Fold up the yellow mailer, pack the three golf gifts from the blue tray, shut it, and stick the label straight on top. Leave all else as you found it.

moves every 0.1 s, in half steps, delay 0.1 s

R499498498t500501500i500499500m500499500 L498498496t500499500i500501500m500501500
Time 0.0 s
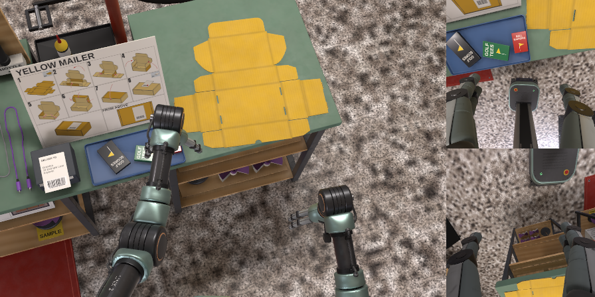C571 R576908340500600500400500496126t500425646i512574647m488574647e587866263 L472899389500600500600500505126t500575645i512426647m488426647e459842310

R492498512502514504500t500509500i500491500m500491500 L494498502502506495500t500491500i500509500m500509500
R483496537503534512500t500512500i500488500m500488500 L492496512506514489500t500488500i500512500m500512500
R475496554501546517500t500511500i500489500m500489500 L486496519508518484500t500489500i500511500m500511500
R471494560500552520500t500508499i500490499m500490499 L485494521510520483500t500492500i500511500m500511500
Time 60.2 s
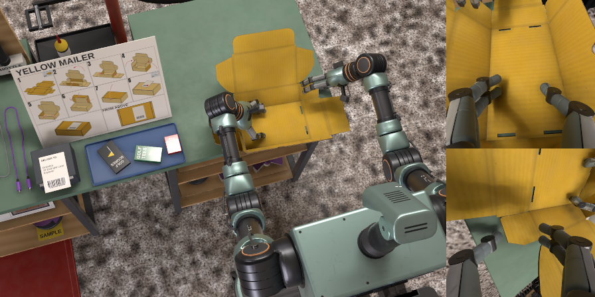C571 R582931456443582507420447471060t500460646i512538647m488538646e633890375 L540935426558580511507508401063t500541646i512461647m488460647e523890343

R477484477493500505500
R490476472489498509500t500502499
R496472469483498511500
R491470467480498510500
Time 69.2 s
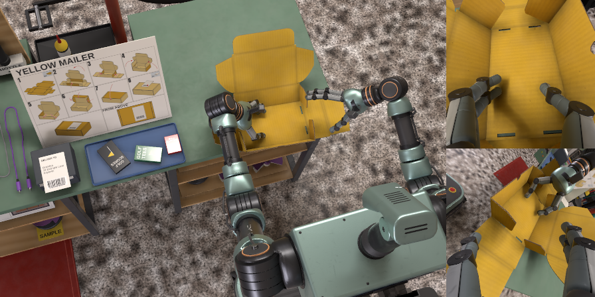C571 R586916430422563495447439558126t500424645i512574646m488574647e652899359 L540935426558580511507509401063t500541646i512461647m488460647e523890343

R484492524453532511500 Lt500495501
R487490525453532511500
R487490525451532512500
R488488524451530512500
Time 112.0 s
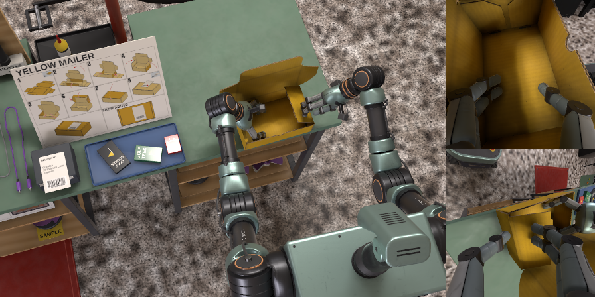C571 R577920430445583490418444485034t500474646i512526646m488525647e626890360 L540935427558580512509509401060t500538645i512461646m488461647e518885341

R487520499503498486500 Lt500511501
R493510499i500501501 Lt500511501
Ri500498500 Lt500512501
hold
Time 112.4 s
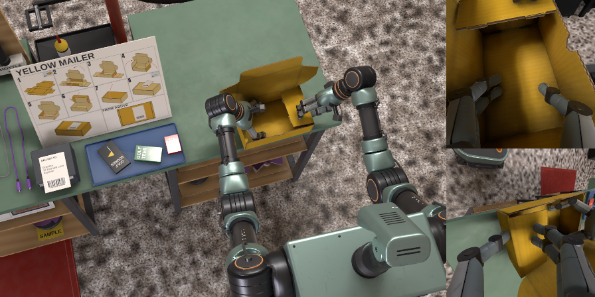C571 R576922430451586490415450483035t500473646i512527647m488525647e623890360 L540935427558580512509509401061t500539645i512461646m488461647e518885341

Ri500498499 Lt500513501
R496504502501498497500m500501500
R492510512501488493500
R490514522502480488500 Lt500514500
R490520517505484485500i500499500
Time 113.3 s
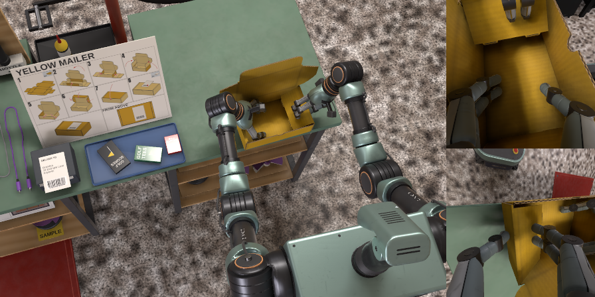C571 R574928433466593490411464471035t500473645i512526646m488526646e615885363 L540935427558580512509509401063t500541645i512461646m488461647e518885341

R497524497505500485500m500500501 Lt500512501
R497518499502500490500t500504499i500497499m500498500
R499514498501502493500t500505499i500496499m500496499 Lt500511501
R498508496t500505499i500496499
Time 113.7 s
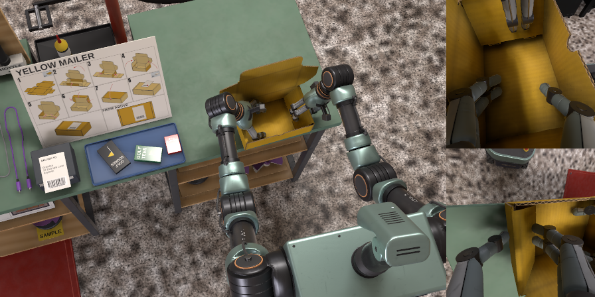C571 R574932433474596492408473471034t500474645i512525646m488525646e613885362 L540935427558580513509509401063t500541645i512461646m488461647e518885341

R498506496t500505499i500496499m500496499
R498506496500500500500i500497500 Lt500511501
Rt500504500i500498500m500498500
Rt500503500
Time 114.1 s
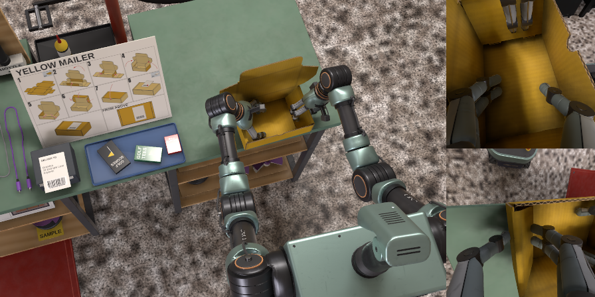C571 R574932433476597493408474471030t500476644i512523646m488523646e612885362 L540935427558580512509509401063t500540645i512461646m488461647e518885341

Rt500501500i500499500m500499500 Lt500510501
R498504496t500505499i500497499m500496499
R499504498t500509498i500493499m500493499
R504504498497500503500t500510497m500493498
R506504500495500513500t500512497i500492498m500492498
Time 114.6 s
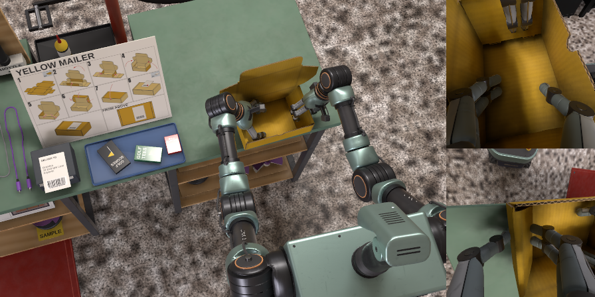C571 R575933433476597493408474471027t500477644i512521645m488521646e613885362 L540935427558580512509509401062t500540645i512461646m488461647e518885341

R509502501492500523500t500512497i500491498m500492498
R509500501491500530500t500511497i500491497m500491497
R509498501490500532500t500511497i500490497m500491497 Lt500509501
R509496501490500532500t500511497i500489497m500489497
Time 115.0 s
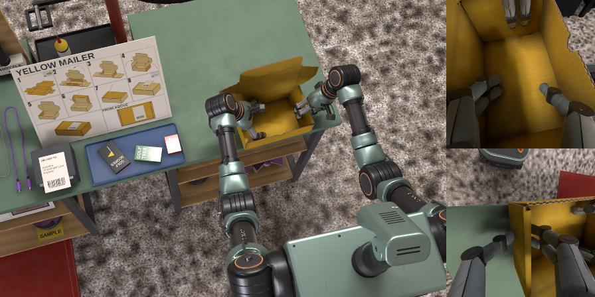C571 R576933434460591487413458472018t500483643i512518645m488518645e621886364 L540935427558580512509509401062t500540645i512461646m488461647e518886341

R509496501491500530500t500511496i500488496m500488496
R507494501493500525500t500512496i500486495m500486495
R505494502495500515500t500512496i500484494m500485494
R505494502499500507500t500513496m500484494
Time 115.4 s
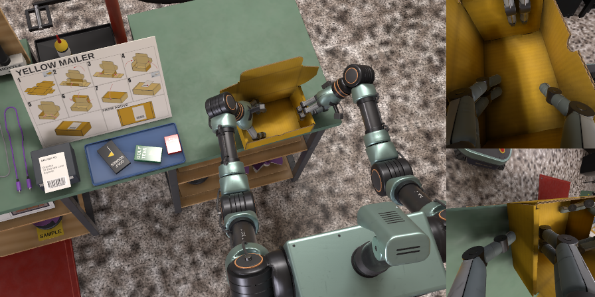C571 R577933433444581482423442475018t500484643i512519647m488519646e626886366 L540935427558580512509509401063t500540645i512461646m488461647e518886341

R503494501501500497500i500483493m500483493
R500498500506500482500t500514495i500482492 Lm500499500
R500500500508502477500i500481492m500481492 Lt500508502
R500500500506502484500
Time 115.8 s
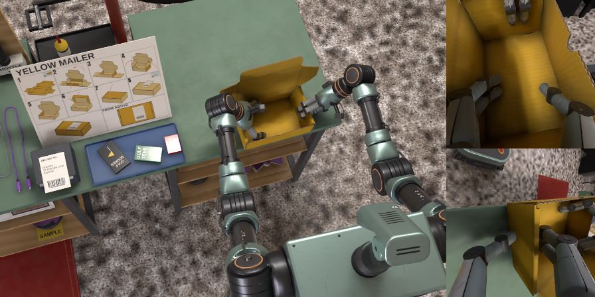C571 R577933434450585484419448474017t500485643i512519647m488519646e624886365 L540935427558580512509509401062t500540645i512461646m488460647e518886341

hold
Lt500509501
hold
R505500502498500505500 Lm500501500
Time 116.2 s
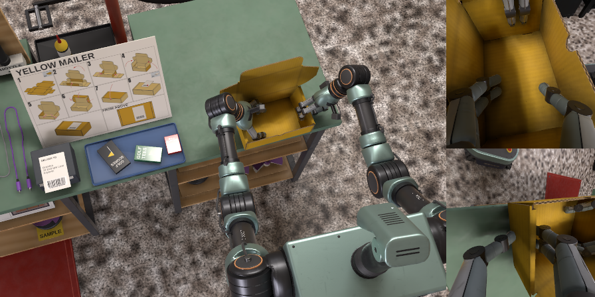C571 R577933433454587486417452474017t500484644i512518646m488518646e623886365 L540935427558580512509509401062t500539646i512461646m488460647e518885341

R505496502492500518500 Lt500509500
R508492503491500530500
R508490503491500530500
R508488503493500525500
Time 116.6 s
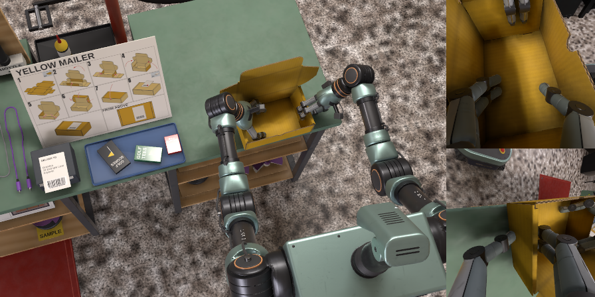C571 R577933434443580482424440476016t500484644i512518647m488518646e628885366 L540935427558580512509509401063t500540645i512461646m488461647e518886341

Lm500499500
R501490502503500501500
R498494501506500484500i500487493m500487493
R498498501511500474500
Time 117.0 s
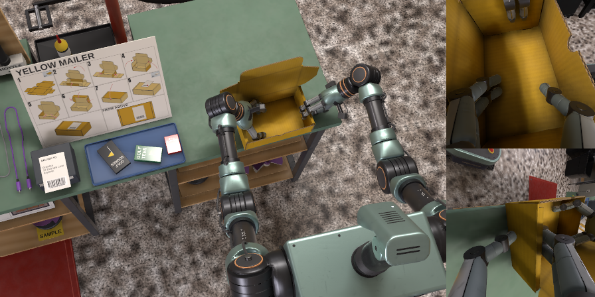C571 R578932433439577481427436477012t500485644i512514646m488514645e628886366 L540935427558580512509509401063t500540645i512461646m488461646e518886341

R498500501510500472500 Lm500499500
R498502501506502478500t500517494i500486495m500486495 Lt500508501
R501502502 Lt500508501
R503502501501500497500
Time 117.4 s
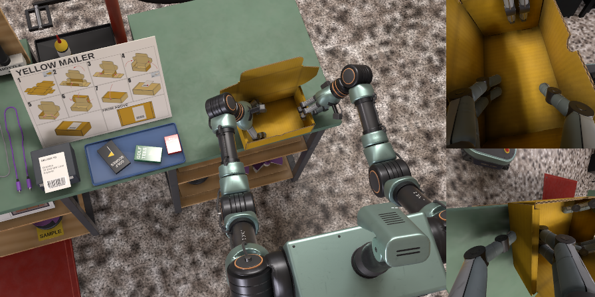C571 R577933433453587485417451474011t500485644i512513644m488513644e623886365 L540935427558580512509509401062t500540645i512461646m488460646e518886341

hold
R501504502
hold
hold
R498508501505500485500
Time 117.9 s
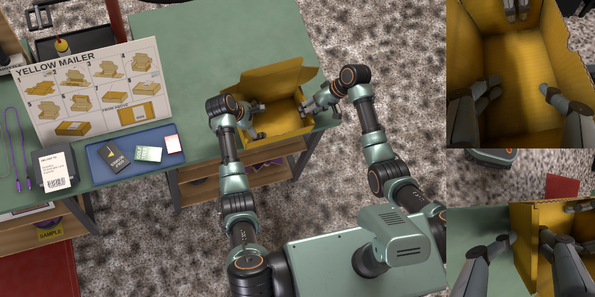C571 R577932434453587485417451474010t500486645i512514645m488513645e623886365 L540935427558580512509509401062t500540645i512461646m488460646e518885341

R496510500508500473500
R496512500510500472500t500517492i500484494m500484493
R496516500507500475500 Lt500509501
R497516499505502485500
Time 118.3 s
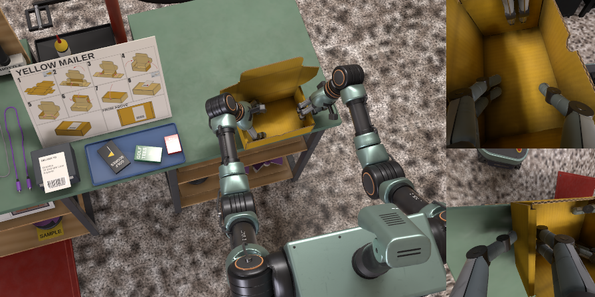C571 R577933434467594490411466471009t500487644i512513645m488513644e617885363 L540935427558580512509509401062t500539645i512461646m488460646e518885341

R500514500501502493500
R500512500 Lt500510501
R500510500
hold
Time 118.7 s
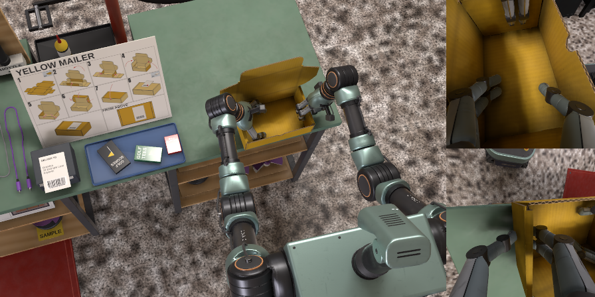C571 R577933433472596492409471471008t500487644i512512645m488512644e616885363 L540935427558580512509509401062t500539645i512461646m488460646e518885341

Rt500517492i500486495m500486495 Lt500510501
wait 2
R500504500496500506500
R501498502494502516500
R503498501492502523500 Lt500510501
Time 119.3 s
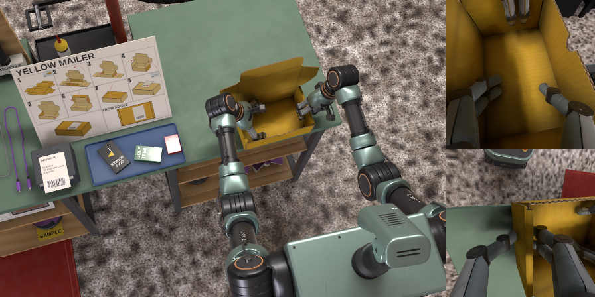C571 R577933434467594490410466473009t500486645i512512645m488512644e617886363 L540935427558580512509509401062t500540645i512461646m488460646e518885341

R505498502493500529500 Lt500510501
R505498502492500532500
R504496500491500530500t500518491m500486494
R503496501492500527500
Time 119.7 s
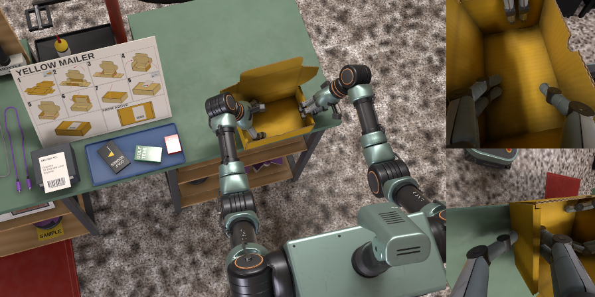C571 R578933434449585484419447476006t500488644i512511646m488511645e625886365 L540935427558580512509509401063t500541645i512461646m488460646e518886341

R503494501493500525500
Rt500517492i500485493m500485493 Lt500509501
R500492500499500507500
R500492500
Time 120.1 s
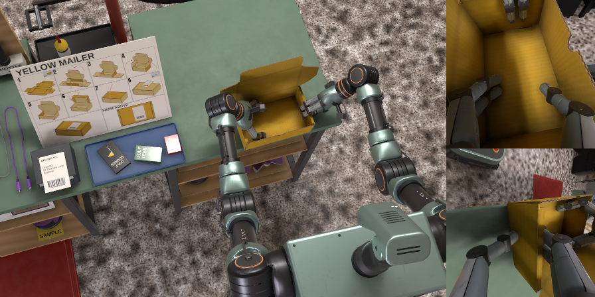C571 R578933434441579482425438477007t500488644i512512646m488512646e628886366 L540935427558580512509509401063t500541645i512461646m488460646e518886341

Lt500508501m500501500
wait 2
R499496498503500492500
R497498497506500482500
R497498497507500475500
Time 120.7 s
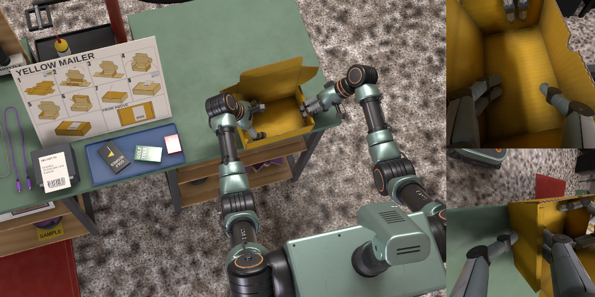C571 R578933434447583484421444476006t500488644i512511646m488512646e626886365 L540935427558580512509509401063t500540645i512461646m488461646e518886341

R497502497507500475500 Lt500508501m500500501
R496504495508500473500 Lm500499500
R496508495508500473500 Lt500508501
R497512497505500476500
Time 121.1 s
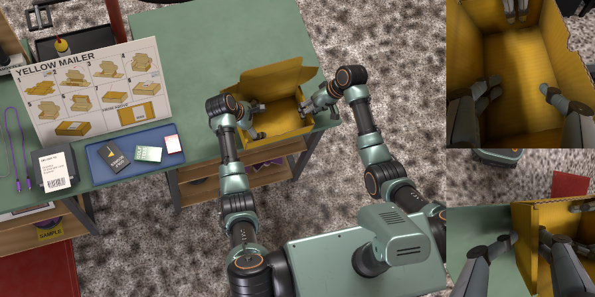C571 R577933434464593490412462473005t500488644i512510645m488511644e619886363 L540935427558580512509509401062t500540645i512461646m488460647e518886341

R497514497505500481500
hold
R498512496500500496500
R499508498 Lm500501500
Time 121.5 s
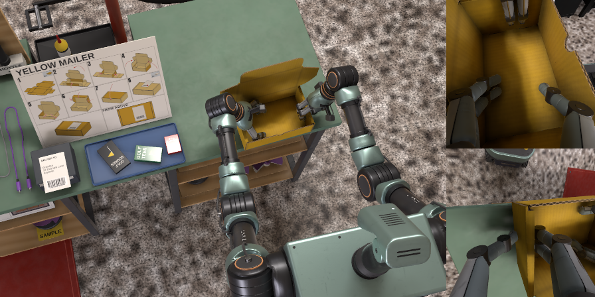C571 R577933434472596492409471472004t500488644i512510645m488510644e616886363 L540935427558580512509509401062t500539645i512461646m488460647e518885341

R499504498
hold
Lt500509501
Ri500488495
hold
L499516492
L499500492
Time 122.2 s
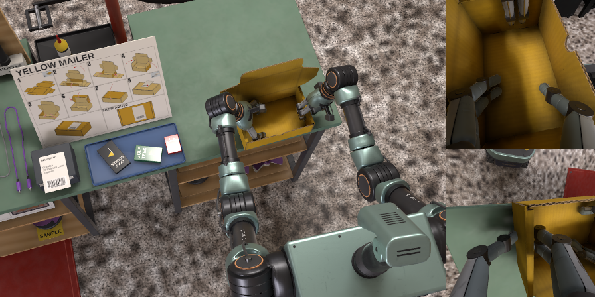C571 R577933434472596492409471472005t500488644i512510645m488510644e615886363 L540935427558580512509509401062t500540645i512461646m488460647e518885341

L498476494
L501442497
L507416501504500498500t500497500
L522422502506494484500t500494499
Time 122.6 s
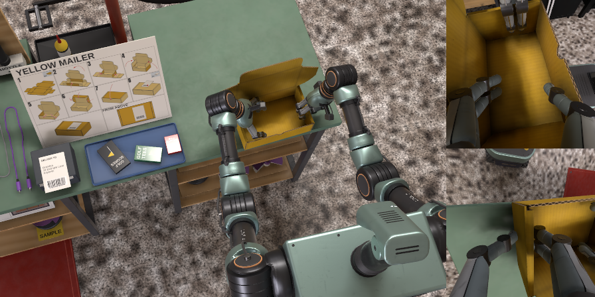C571 R577933434472596492409471472005t500488644i512510645m488510644e615886362 L540925427558580513509510401070t500547646i512461646m488461647e519886340

L536440504509490466500t500494499
L542448502510490457500
L543448504511490454500t500498500
L549458508511492454500
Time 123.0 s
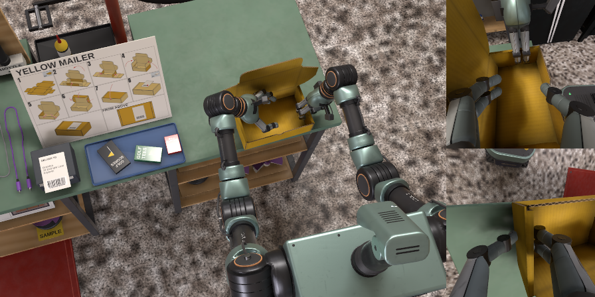C571 R577933434472596492409471472005t500488644i512510645m488510644e615886362 L549913428576561523519513403064t500542645i512461646m488461647e519889337

L558476510511496454500
L577500518513498453500
L585520521513496458500
L558518515507496475500
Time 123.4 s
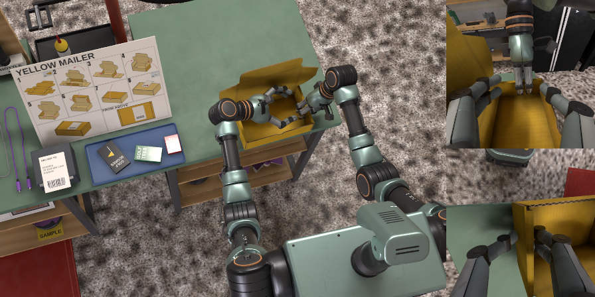C571 R577933434472596492409471472005t500488644i512510645m488510644e615886362 L564911432590531529526513404063t500541646i512461646m488461647e523890336

L521506504502498490500
hold
hold
hold
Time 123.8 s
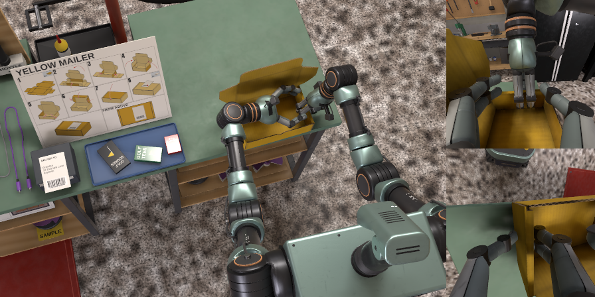C571 R577933434472596492409471472005t500488644i512510645m488510644e615886362 L567912433591527530527513405063t500541646i512461646m488461647e523890336

hold
L501500497
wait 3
L512502504t500505500i500495500m500495500
L523506508
L528510510
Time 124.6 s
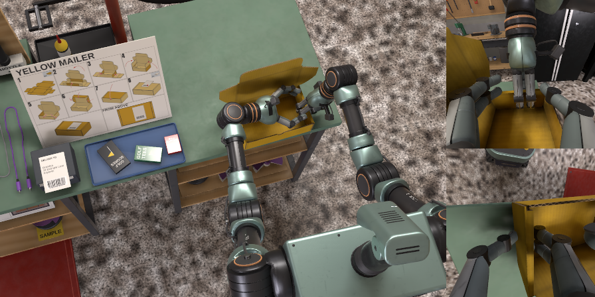C571 R577933434472596492409471472005t500488644i512510645m488510644e615886362 L569913433592527530527513405067t500543646i512458647m488459647e525889337

L525514509
L519516505
L511520500
L504520498
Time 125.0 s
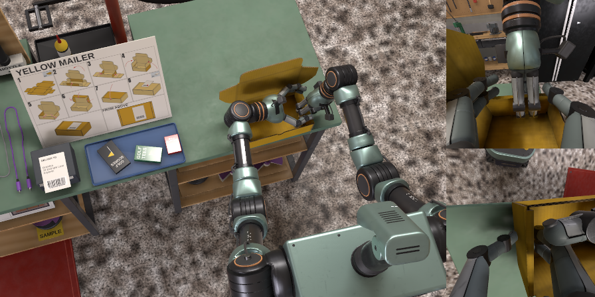C571 R577933434472596492409471472005t500488644i512510645m488510644e615886362 L573917435592527530527513405072t500545646i512456646m488456647e526887339

L501520497
L499520498
L499520498
L498522496501498502500
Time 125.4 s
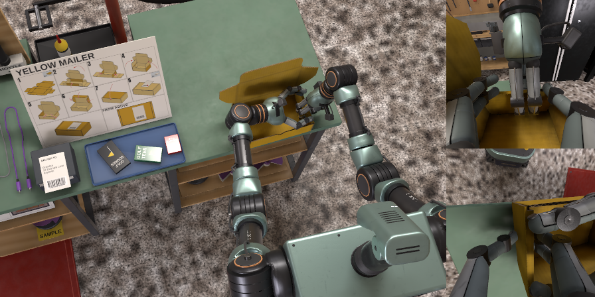C571 R577933434472596492409471472005t500488644i512510645m488510644e615886362 L574920435592526530527513405073t500546645i512456646m488456647e525886341

L498528496
hold
Rm500488495
Lt500499500
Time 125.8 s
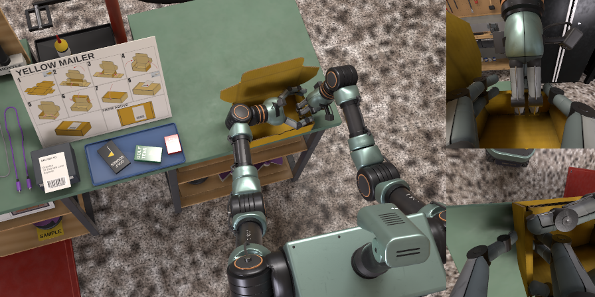C571 R577933434472596493409471472004t500488644i512510645m488510644e615885363 L574920435592525530528512405073t500546645i512456646m488456647e525885341

hold
Rt500515493i500490496m500490496
Rt500511496i500493498m500493498 L498530496
Rt500508497i500496498m500495498 L498532496t500499501
Rt500506498i500497499m500496499
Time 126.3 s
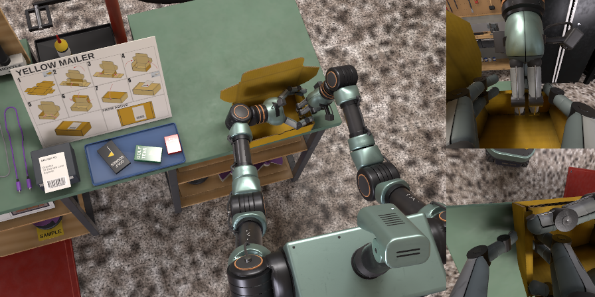C571 R577933434472596493408471472005t500487644i512510645m488510644e615885363 L574920435592525530528511405073t500546645i512456646m488456646e525885342

Rt500505498i500498499m500497499
Ri500499500m500498500
Rt500504499
Rt500503499i500499500m500499500
Ri500499500 Lt500498500
R500506496t500505498i500498499m500497499 L498530494
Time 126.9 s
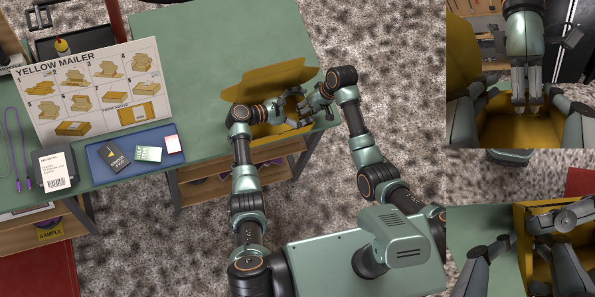C571 R577933434472596493409471472007t500487645i512511645m488511645e616885363 L574920435592525530528511405073t500546646i512456646m488456646e525885342

Rt500512495i500492497m500492497 L498516494
Rt500518491i500487494m500487494 L498498496503500507500
R500502496 L498482496
R500498496t500517492i500486494m500485493 L493466494
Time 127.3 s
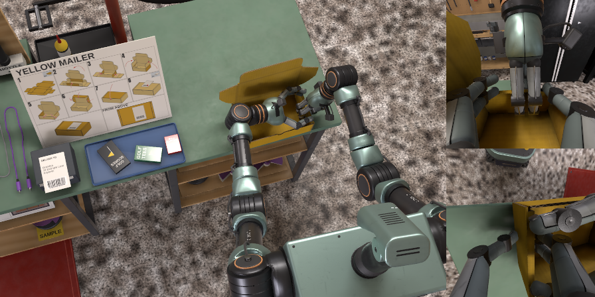C571 R577933434472596492409471472004t500489644i512511645m488511645e615886363 L573919435592527530527512405072t500545646i512456646m488455647e525887340

L470458486502500506500t500501500
L445458477500500511500t500501500
L420458470496502521500
R500498496 L407458465496506532500
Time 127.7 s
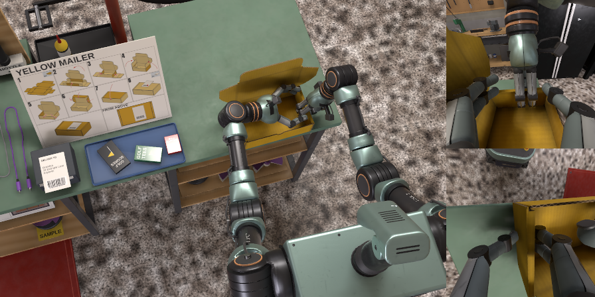C571 R577933434472596492409471472004t500489644i512511645m488511645e615886362 L563911432589535529526514404072t500545646i512456646m488455647e522890335

L409468464507512536500
L421478468520518537500
L437484474527522534500
L447486477531526533500
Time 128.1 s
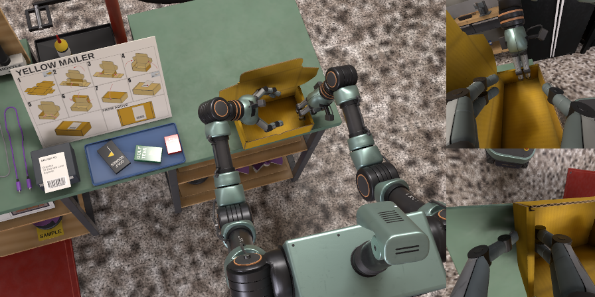C571 R577933434472596492408471472004t500489644i512511645m488511645e615886362 L546907425580554526510530405072t500545646i512456646m488455647e515891334

L457490479531528528500
L459492480532530525500
L462492481532532525500
L463492483532532525500
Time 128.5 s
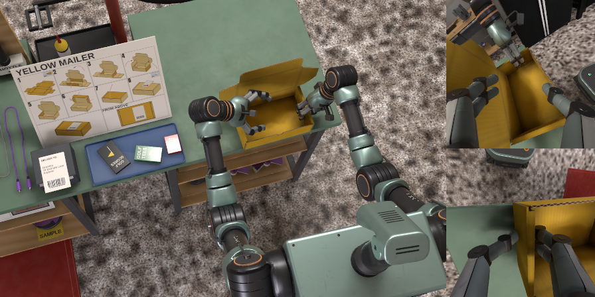C571 R577933434472596492408471472004t500489644i512511645m488511645e615886362 L537905422574564523483550415072t500545646i512456646m488455647e510891333

L464492482532534524500
L464494482531534522500
L467492483531534522500
L466492482529534523500
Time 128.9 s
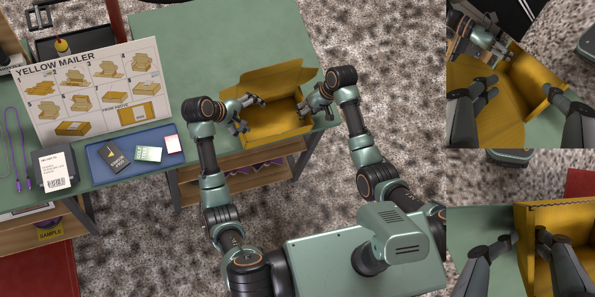C571 R577933434472596492408471472004t500489644i512511645m488511645e615886362 L529904418568570521455563436072t500545646i512456646m488455647e506890333

L466492482529536523500
L466492482526536521500
L466490482526536521500
L466490482524536522500
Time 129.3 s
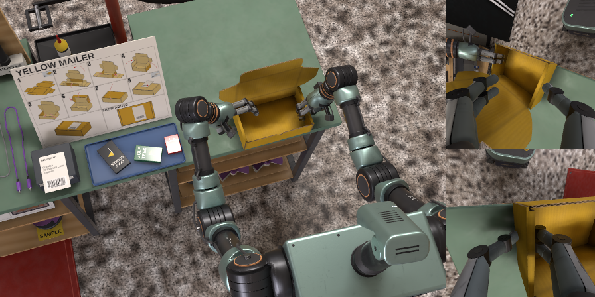C571 R577933434472596492408471472004t500489644i512511645m488511645e615886362 L521903415562576520432564464072t500545646i512456646m488455647e502890332

L479492487514524514500
L493496494
hold
L504498498500500500500
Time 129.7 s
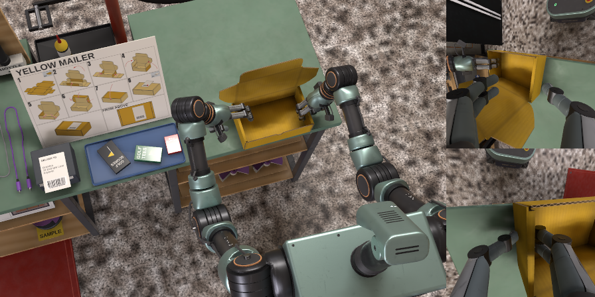C571 R577933434472596492408471472004t500489644i512511645m488511645e615886362 L518902413559579518425562476072t500545646i512456646m488455647e501889332

R499498498
R487498501 L501498497
R472498505500502500500
R454498509
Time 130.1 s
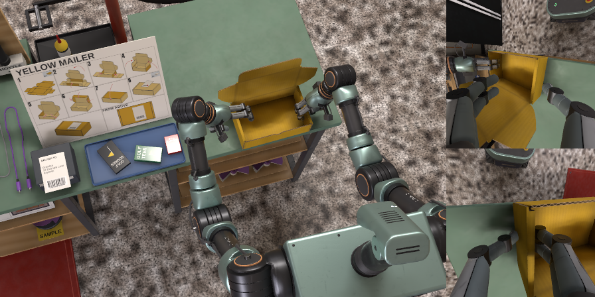C571 R574933434472596492408471472004t500489644i512511645m488511645e614884363 L518902413559579518425562476072t500545646i512456646m488455647e501889332

R442498511
R446498510
R463498505
R483498501501502502500
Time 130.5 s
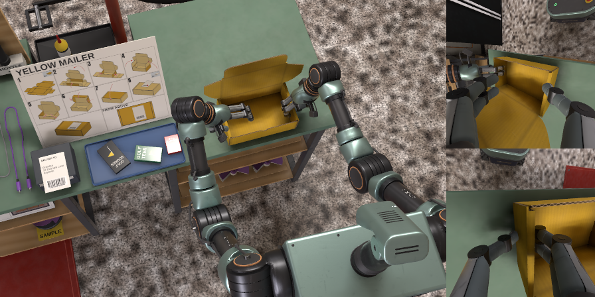C571 R563933437473596492408471473004t500489644i512511645m488511645e608878367 L518902413559579518425562476072t500545646i512456646m488455647e501889332

R496498500
hold
R501498497500500500500
hold
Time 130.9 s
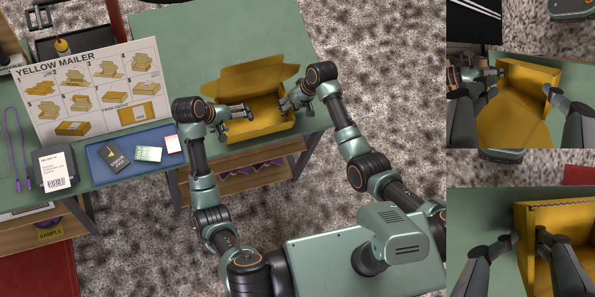C571 R562933437472596492408471473004t500489644i512511645m488511645e607878367 L518902413559579518425562476072t500545646i512456646m488455647e501889332

Rt500513494i500489495m500489495
Rt500504499i500496499m500496499
Rt500499500i500501500m500501500
Rt500498500i500502500m500502500
Rt500497500i500503500m500503500
Rt500496500i500504500m500504500
Rt500489500i500509500m500509500
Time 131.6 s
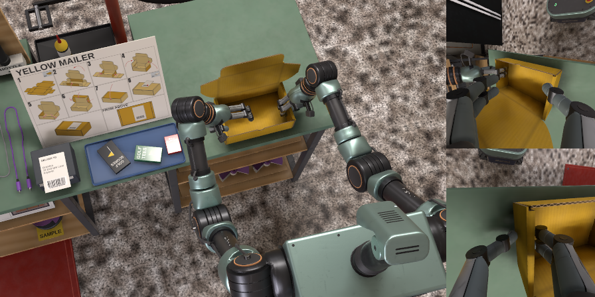C571 R562933437472596492408471474012t500485644i512514646m488514645e607878367 L518902413559579518425562476072t500545646i512456646m488455647e501889332

Rt500491501i500509501m500509501
Rt500493501
hold
Ri500502500
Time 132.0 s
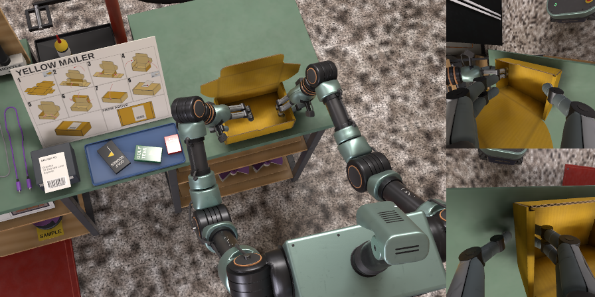C571 R562933437472596492408471474030t500476645i512523647m488523646e607878367 L518902413559579518425562476072t500545646i512456646m488455647e501889332

Rm500501500
R501496497499500503500
R497486497498500510500
R494476496494500518500
R498464496494498522500
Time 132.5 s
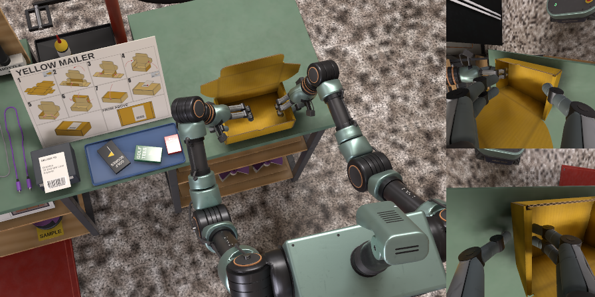C571 R561931437466594490410465474031t500476645i512524647m488523646e609878367 L518902413559579518425562476072t500545646i512456646m488455647e501889332

R504454498493500525500
R506446500493500525500
R509438501492500527500
R513432501492500527500
